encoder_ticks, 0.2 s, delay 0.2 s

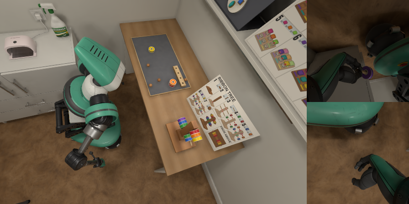R joints -40 38 -6 83 34 -17 -19, -63 -416 242, -61 -25 -76, 69 30 -65, 30, tips 15 24 125, 24 69 126, 6 69 125, -10 40 66, -21 39 59. L joints 49 44 -89 43 106 -77 19, 164 358 279, -89 -46 4, 12 -16 98, 0, tips 17 -41 123, 24 -54 125, 5 -55 125, -10 -43 56, -22 -42 51. Torso joints 25. Base. Camera 245 -559 1783, 24 37 -90, 95 -30 13
1596,2481,1978,2993,2438,1859,1833,30,15,24,125,24,69,126,6,69,125,-10,40,66,-21,39,59,2607,2551,1030,2533,3253,1174,2267,0,17,-41,123,24,-54,125,5,-55,125,-10,-43,56,-22,-42,51,25,0,0,2048

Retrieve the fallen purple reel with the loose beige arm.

1596,2481,1978,2992,2438,1859,1833,30,15,24,125,24,69,126,6,69,125,-10,40,66,-21,39,59,2619,2591,1097,2573,3330,1097,2229,0,18,-56,117,22,-45,122,5,-47,121,-11,-42,56,-22,-42,51,25,0,0,2048
